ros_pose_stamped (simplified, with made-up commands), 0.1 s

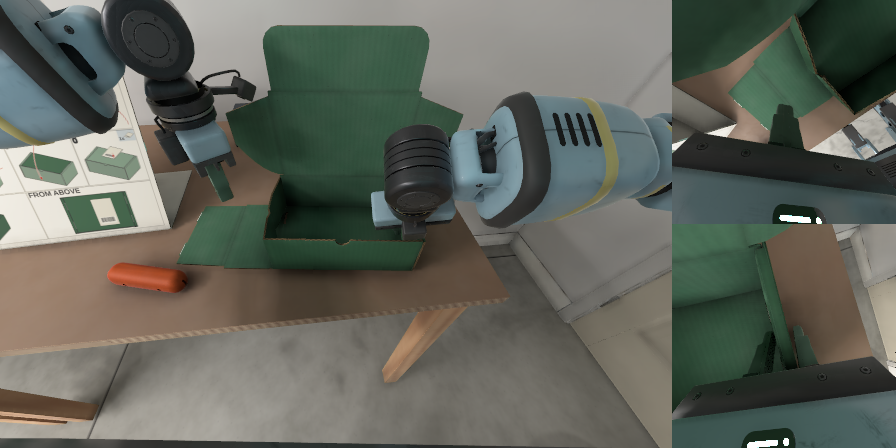R 518 -129 24, 39 -22 -90, -5 -97 22, 27. L 518 186 106, 0 -1 -100, -80 -61 0, 0. Base. Camera 215 1 372, 66 1 -75, 1 -100 0
right_pose: {position: {x: 0.5178, y: -0.1286, z: 0.0237}, orientation: {x: 0.973, y: -0.002, z: 0.199, w: 0.113}}
right_gripper: {position: 0.0268}
left_pose: {position: {x: 0.5180, y: 0.1862, z: 0.1060}, orientation: {x: 0.896, y: -0.444, z: 0.004, w: 0.002}}
left_gripper: {position: 0.0000}
base: {forward: 0.0000, left: 0.0000, turn_left: 0.000}

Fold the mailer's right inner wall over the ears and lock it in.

right_pose: {position: {x: 0.5204, y: -0.1287, z: 0.0184}, orientation: {x: 0.972, y: -0.004, z: 0.204, w: 0.116}}
right_gripper: {position: 0.0266}
left_pose: {position: {x: 0.5198, y: 0.2082, z: 0.0990}, orientation: {x: 0.930, y: -0.368, z: 0.000, w: 0.004}}
